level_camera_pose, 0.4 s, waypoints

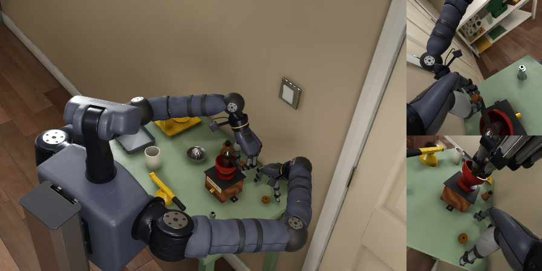R 304 1376 1205, 0 100 0, -58 0 82, 96, tips 15 -9 124, 24 102 126, 6 102 125, -10 40 66, -21 39 60. L 198 1252 1203, -8 99 9, -68 -12 72, 14, tips 15 -31 124, 24 -60 126, 6 -60 125, -10 -40 63, -21 -39 57. Base. Camera 1449, 4 68 73, 100 -5 0
R576844551500600500442500582096t500500500i500500500m500500500r500500500l500500500 L549813551492599509432488572014t500500500i500500500m500500500r500500500l500500500 B500500500

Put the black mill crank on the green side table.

L549804551497600503431496572000t502481494i498510497m499509496r500500495l501499497
